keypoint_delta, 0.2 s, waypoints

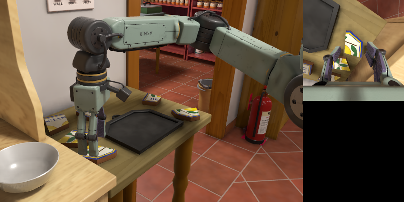R -121 359 568, 0 100 0, -19 0 -98, 71. Base. Camera 409, 2 41 91, 100 -4 0

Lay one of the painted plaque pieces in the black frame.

R500507500 B500500500
